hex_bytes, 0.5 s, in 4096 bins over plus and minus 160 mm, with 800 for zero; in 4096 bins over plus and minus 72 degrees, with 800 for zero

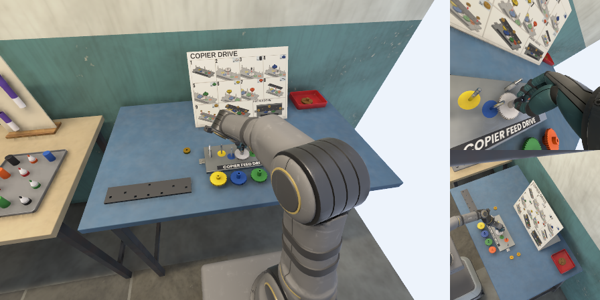R 63 513 504, 4 100 3, 59 -5 81, 8, tips 13 28 104, 20 48 105, 5 48 105. Base. Head -9 47. Camera 574, 0 73 69, 100 0 0

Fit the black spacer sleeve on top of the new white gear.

8037FE853800800800FFF80982E7F77FB7EA7FC800800800800800800800800
